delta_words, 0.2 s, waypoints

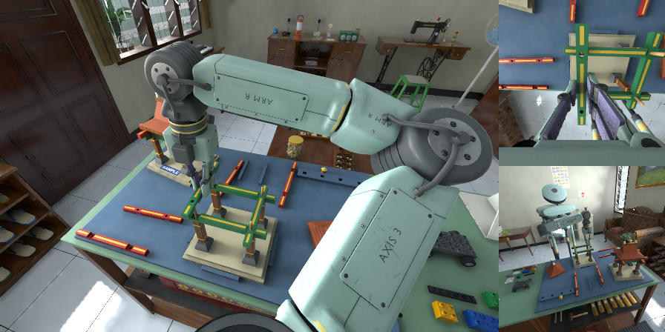R -108 344 327, 0 100 0, 97 0 -26, 15. Base. Camera 567, 0 66 75, 100 0 0

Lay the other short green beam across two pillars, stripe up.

R down 8 away 1 cw 1 close 15 B500500500
